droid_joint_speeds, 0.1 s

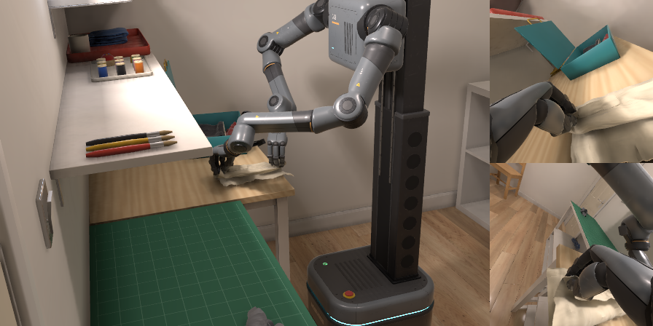R joints 45 49 -100 110 -5 -24 62, 378 18 820, 6 10 -99, 43 89 12, 0, tips 14 46 120, 24 55 124, 6 57 124, -13 51 121. L joints 30 24 -40 76 75 -44 -50, 591 19 825, 9 -24 -97, -36 90 -26, 0, tips 16 -47 121, 24 -56 124, 6 -54 124, -13 -51 121. Torso joints 756. Base. Camera 957 1779 1581, -23 -90 -38, -96 27 -6

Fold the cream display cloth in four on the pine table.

[0.03, -0.10, -0.01, -0.09, 0.07, 0.07, -0.01, 1.00, 0.000, 0.000, 0.000, 0.000, 0.000, 0.000, 0.000, 0.000, 0.000, 0.000, 0.000, 0.000, -0.03, 0.03, 0.03, -0.02, 0.07, -0.01, -0.10, 1.00, 0.000, 0.000, 0.000, 0.000, 0.000, 0.000, 0.000, 0.000, 0.000, 0.000, 0.000, 0.000, 0.001, 0.000, 0.000, 0.00]
